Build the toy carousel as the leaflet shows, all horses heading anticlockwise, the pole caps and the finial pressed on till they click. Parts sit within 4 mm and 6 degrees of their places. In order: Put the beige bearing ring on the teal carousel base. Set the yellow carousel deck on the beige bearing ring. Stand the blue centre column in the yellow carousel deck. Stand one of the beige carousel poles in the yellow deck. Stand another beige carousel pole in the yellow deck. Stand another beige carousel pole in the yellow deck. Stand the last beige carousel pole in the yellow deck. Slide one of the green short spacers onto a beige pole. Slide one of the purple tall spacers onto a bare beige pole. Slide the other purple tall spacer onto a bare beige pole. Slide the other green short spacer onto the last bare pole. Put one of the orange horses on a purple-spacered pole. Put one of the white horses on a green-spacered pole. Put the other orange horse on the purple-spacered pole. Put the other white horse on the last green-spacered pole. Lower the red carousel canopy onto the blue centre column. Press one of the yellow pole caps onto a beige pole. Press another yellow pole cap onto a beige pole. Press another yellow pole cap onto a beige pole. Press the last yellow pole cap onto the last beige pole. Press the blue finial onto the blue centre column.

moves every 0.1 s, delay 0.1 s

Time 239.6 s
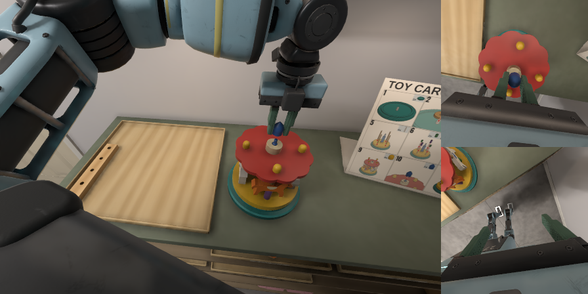C546 R576534250500600499592500460110e631516210 L534570328499600499599501488024e457512319 E523546

L500504496
L500504496
L499504498
L499505499
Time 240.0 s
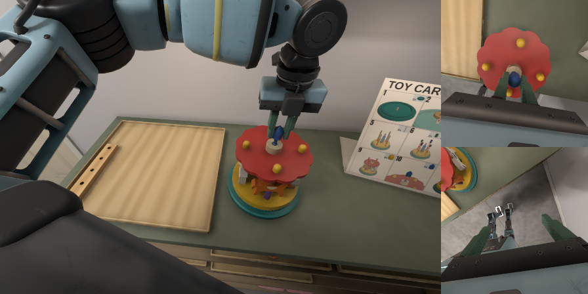C546 R576534250500600499592500460110e631516210 L534572326499600499599501487024e457513319 E523546

L500506499
L500506500
L500505500
L500505500
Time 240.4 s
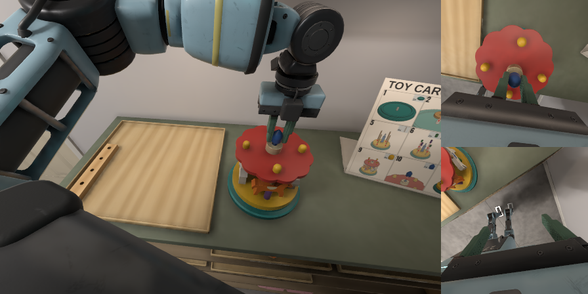C546 R576534250500600499592500460110e631516210 L534574326499600499599501488024e457514320 E523546

L500505500
L500504501
L500504500
hold
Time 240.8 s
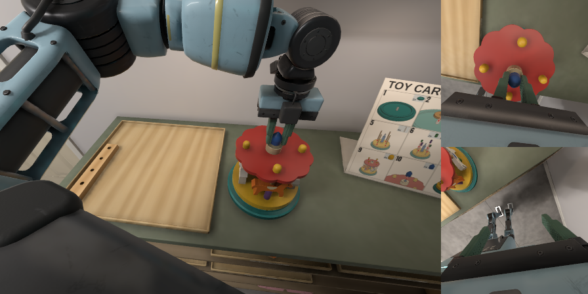C546 R576534250500600499592500460110e631516210 L534575326499600499599500488024e457514320 E523546

hold
hold
L500500500
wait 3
L500500500500500500514
hold
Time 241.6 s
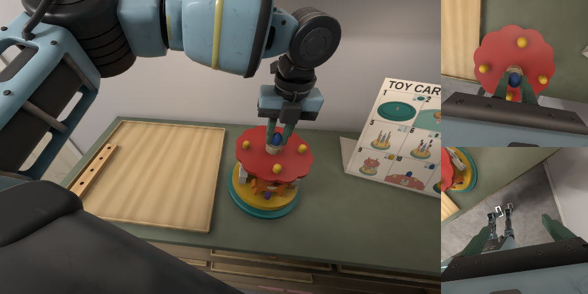C546 R576534250500600499592500460110e631516210 L534575326499600499599501488025e457514320 E523546

hold
hold
L500498500
L500493500
